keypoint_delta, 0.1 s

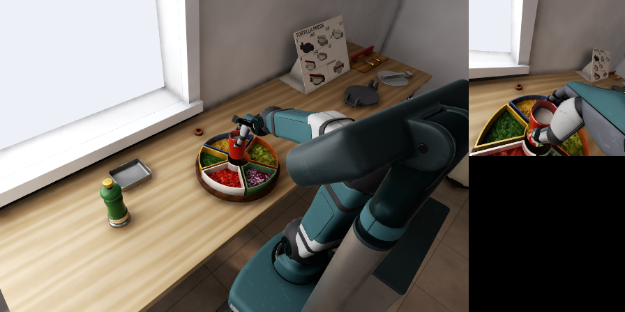R 58 683 790, -41 91 6, 16 0 99, 54, tips 14 17 124, 21 90 128, 4 83 126. Camera 1645, 5 69 72, 100 -7 0

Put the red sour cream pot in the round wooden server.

R511509505502502517501502488t500511498i500501500m501488498
